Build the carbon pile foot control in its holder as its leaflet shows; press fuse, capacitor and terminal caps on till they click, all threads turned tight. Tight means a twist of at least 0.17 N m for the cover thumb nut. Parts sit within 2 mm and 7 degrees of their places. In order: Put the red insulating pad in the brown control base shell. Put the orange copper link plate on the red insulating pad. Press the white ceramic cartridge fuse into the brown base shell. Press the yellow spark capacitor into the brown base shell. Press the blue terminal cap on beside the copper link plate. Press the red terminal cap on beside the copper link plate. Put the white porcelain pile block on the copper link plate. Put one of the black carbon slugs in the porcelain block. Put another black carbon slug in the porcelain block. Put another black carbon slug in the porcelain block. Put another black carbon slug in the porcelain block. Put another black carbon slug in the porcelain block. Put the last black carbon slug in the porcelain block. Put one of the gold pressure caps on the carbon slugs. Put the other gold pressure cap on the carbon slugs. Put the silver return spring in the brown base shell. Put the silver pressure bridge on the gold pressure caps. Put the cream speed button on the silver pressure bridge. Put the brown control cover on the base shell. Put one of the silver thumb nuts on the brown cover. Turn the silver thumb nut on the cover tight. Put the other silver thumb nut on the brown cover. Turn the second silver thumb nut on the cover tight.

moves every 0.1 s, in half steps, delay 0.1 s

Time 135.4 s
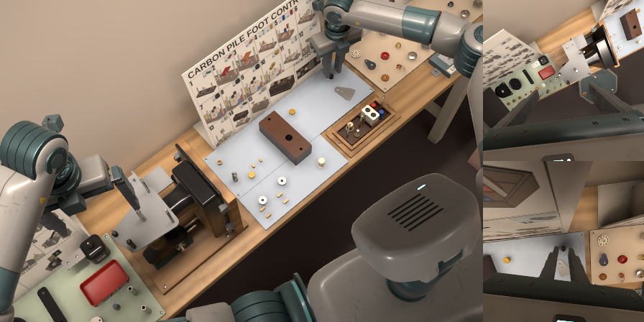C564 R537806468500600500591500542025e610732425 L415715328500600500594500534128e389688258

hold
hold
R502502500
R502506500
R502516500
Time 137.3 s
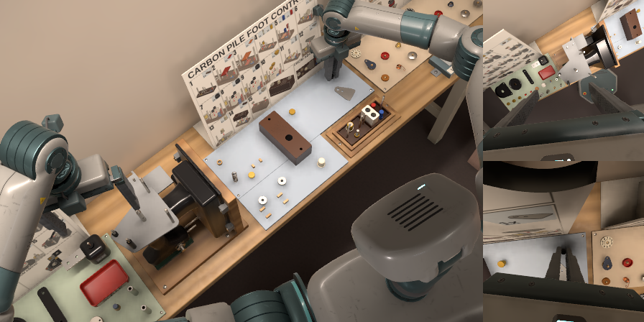C564 R537811468500600500591500542012e610734425 L415715328500600500594500534128e389688258

R504494496500502500500
R507486491500506500500
R520466472500522500500e526480500
R536440447500542500500e554464498
R554428418500562500500
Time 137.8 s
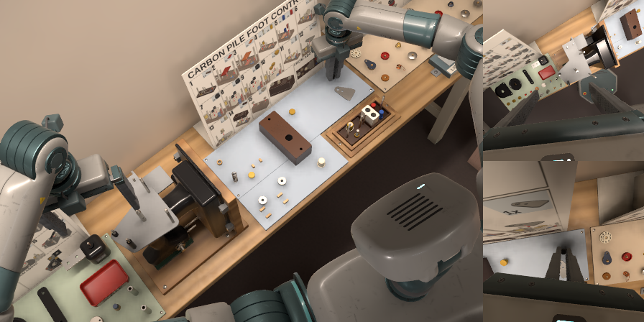C564 R538808466500600500593500536012e612733425 L415715328500600500594500534128e389688258

R570430394498578500500
R581450378496588500500
R587470371496592500500
R585488373496592500500
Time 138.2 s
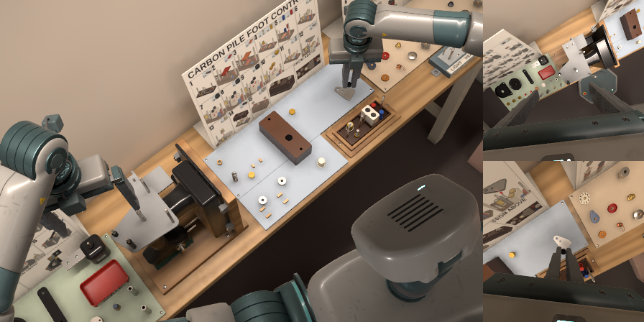C564 R549798450500600501600500494012e627727423 L415715328500600500594500534128e390688258

R578494384498586500500
R561498407498572500500
R541498435498550500500
R525500462498530500500
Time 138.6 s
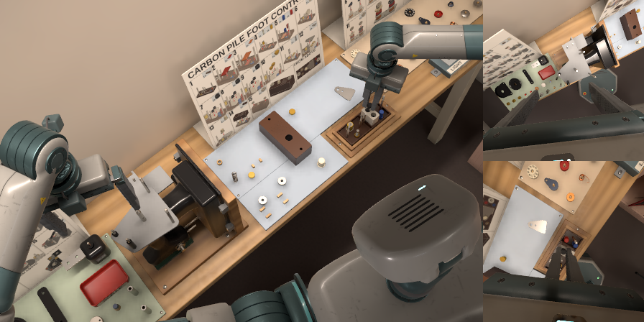C564 R561797431500600501586501448012e645728417 L415715328500600500594500534128e390688258

hold
hold
hold
hold
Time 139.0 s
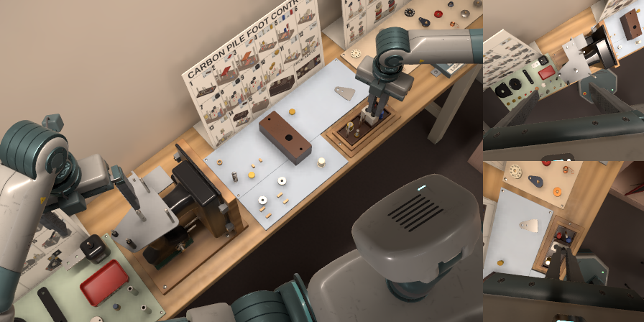C564 R562797429500600500582500443012e646728416 L415715328500600500594500534128e390688258

R502498498
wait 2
R500500498
R500504498
R500512498
R502518498
R502516498
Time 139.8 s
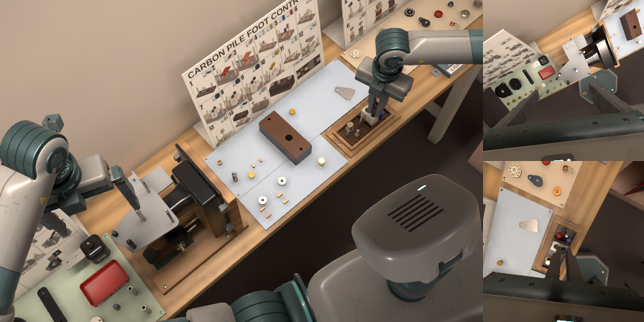C564 R562798429500600500582500443012e646729416 L415715328500600500594500534128e390688258

R502512500
hold
hold
R502500498
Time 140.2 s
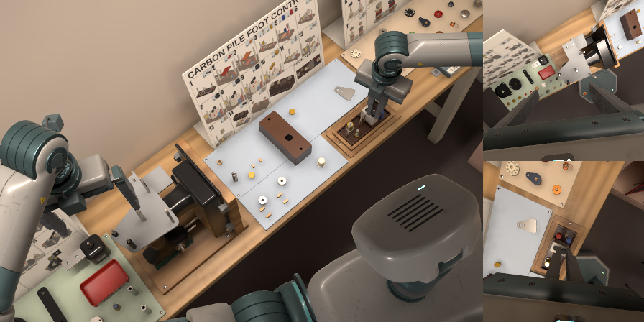C564 R562800429500600500582500443012e646730416 L415715328500600500594500534128e390688258

hold
hold
R500502498
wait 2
R502500500
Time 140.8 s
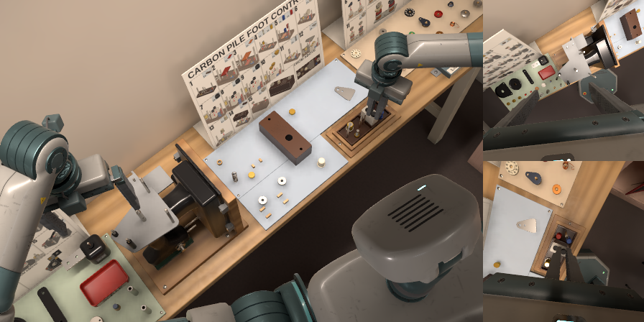C564 R562801429500600500582500443012e646730416 L415715328500600500594500534128e390688258

hold
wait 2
R502498498500500500518
hold
hold
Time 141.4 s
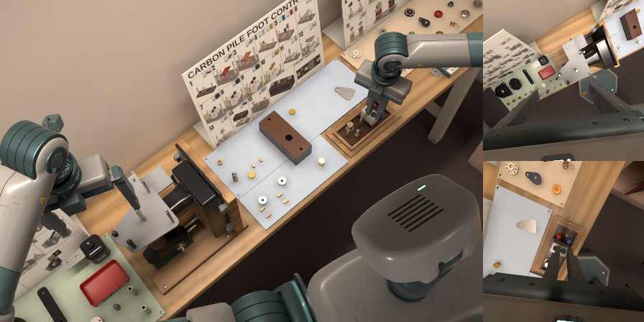C564 R562801429500600500582500443030e646730416 L415715328500600500594500534128e390688258

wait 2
R502492500
R502482500
R500462498e500474502
R498444496
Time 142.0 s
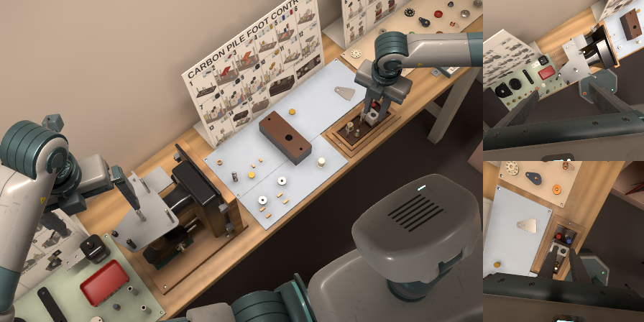C564 R562800429500600500582500443030e646729416 L415715328500600500594500534128e390688258

R485436491500496500500
R469442484500490500500
R444460472500484500500
R423478462498478500500
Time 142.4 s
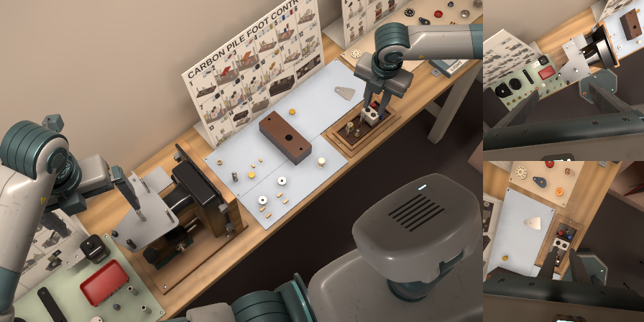C564 R560791428500600500583500445030e644724417 L415715328500600500594500534128e389688258

R404490453498474500500
R396496450500470500500
R390498446500470500500
R390498444500470500500
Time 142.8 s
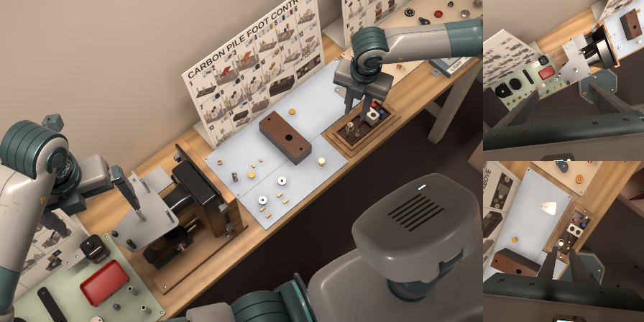C564 R546789422500600500590500456030e630724422 L415715328500600500594500534128e389688258

R388498444500470502500e381494519
R388498444500470502500e381494513
R388498446500470502500
R390500446500470500500
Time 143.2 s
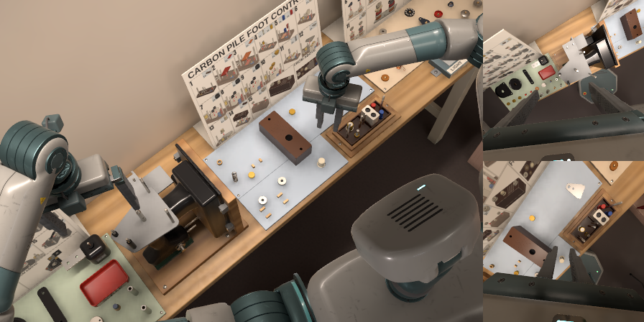C564 R527789413500600500596500472030e611723426 L415715328500600500594500534128e390688258

R390510446500470500500
R390520444500470502500
R390536444500470502500
R390546444500470502500
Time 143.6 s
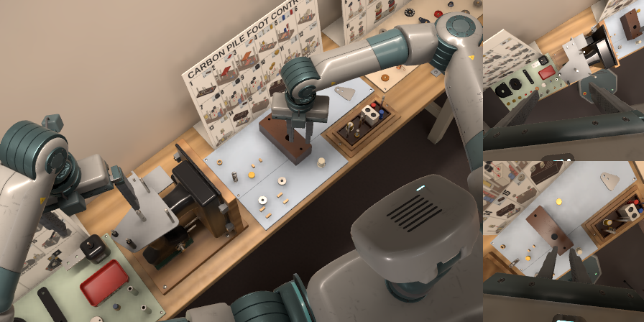C564 R509790405501600500599499489030e591724425 L415715328500600500594500534128e390688258

R390556446500470502500
R392558446500470502500
R402554453500474502500
R419548460502476502500
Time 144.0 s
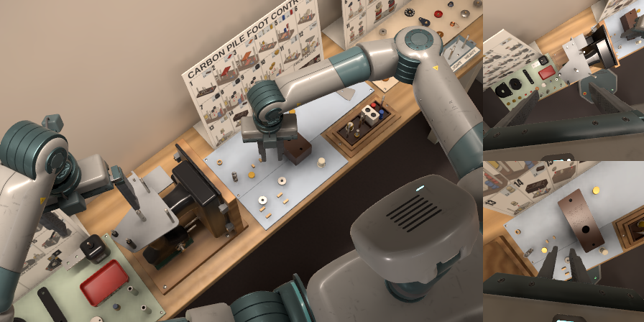C564 R490799396501600499600499506030e571729421 L415715328500600500594500534128e390688258

R444534472
R467522482500490502500
R485510491500494502500
hold
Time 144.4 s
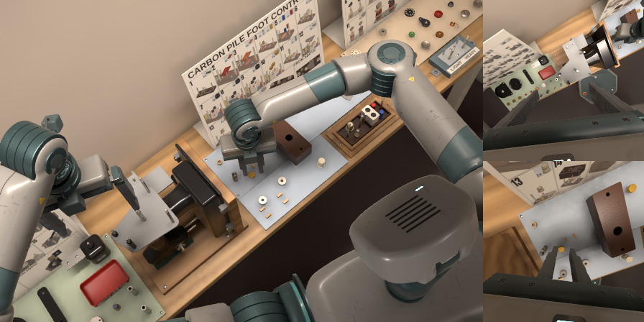C564 R479806391501600500599499516030e559734417 L415715328500600500594500534128e390688258

hold
hold
hold
hold
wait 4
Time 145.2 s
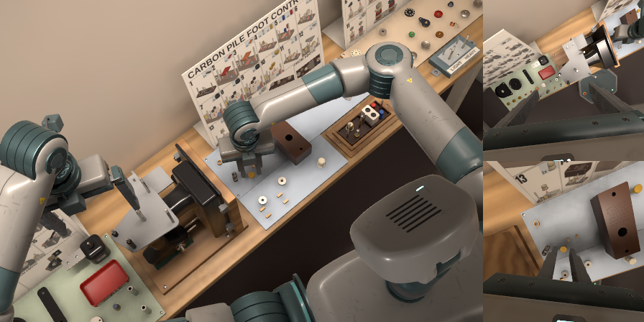C564 R478806391500600500598500518030e559734416 L415715328500600500594500534128e390688258

R504498500
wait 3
R502502498
R502506498
R502516498
R502522500
